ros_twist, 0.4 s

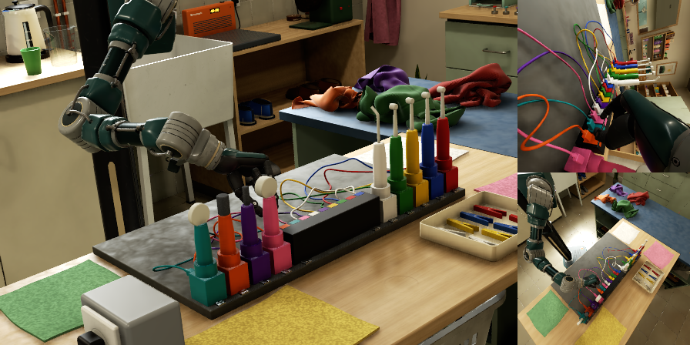R 256 -627 103, 39 -46 -80, 81 59 6, 10, tips 17 30 124, 16 64 125, 7 44 65, -10 43 57, -22 41 51. Base. Camera 155 -2103 710, 6 94 -34, 99 -9 -8

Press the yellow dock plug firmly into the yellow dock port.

twist: {linear: {x: 0.050, y: 0.187, z: 0.065}, angular: {x: -0.01, y: 0.11, z: -0.04}}
gripper: {position: 0.010}
thumb: {thumb_x: -0.003, thumb_y: -0.003, thumb_z: 0.003}
index: {index_x: -0.002, index_y: -0.001, index_z: 0.002}
middle: {middle_x: -0.002, middle_y: 0.000, middle_z: 0.013}
ring: {ring_x: 0.000, ring_y: -0.004, ring_z: 0.013}
little: {little_x: 0.002, little_y: -0.006, little_z: 0.010}
cmd_vel: {linear: {x: 0.000, y: 0.000}, angular: {z: 0.000}}
